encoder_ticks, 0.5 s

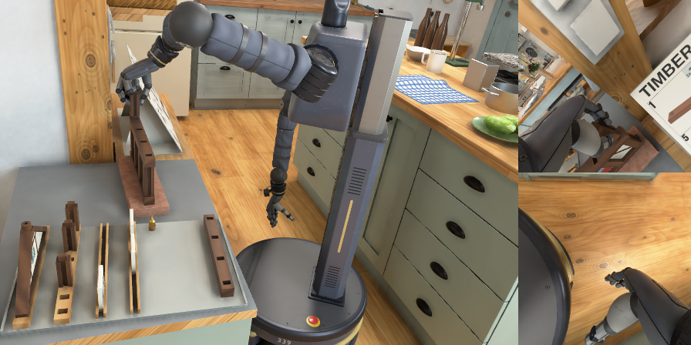R joints 21 25 -126 40 -124 11 -94, 121 -309 288, -65 17 -74, 69 -29 -67, 96, tips 15 -12 123, 21 106 124, 4 106 125, -13 107 122, -28 104 102. L joints -64 144 60 110 65 -75 99, 568 177 926, 1 5 -100, -93 -37 -3, 16, tips 15 -31 124, 24 -59 124, 6 -65 125, -10 -43 56, -22 -42 51. Torso joints 602. Base. Camera -10 1325 1413, 14 -87 -48, -97 -22 12
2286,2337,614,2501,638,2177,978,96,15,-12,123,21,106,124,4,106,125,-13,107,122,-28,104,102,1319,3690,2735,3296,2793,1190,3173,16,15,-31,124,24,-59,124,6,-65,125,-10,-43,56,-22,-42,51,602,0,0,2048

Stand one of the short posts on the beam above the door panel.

2286,2337,614,2501,638,2177,978,96,15,-12,123,21,106,124,4,106,125,-13,107,122,-28,104,102,1305,3696,2726,3295,2777,1199,3187,1,15,-48,118,23,-58,124,6,-48,118,-11,-43,56,-22,-42,51,602,0,0,2048
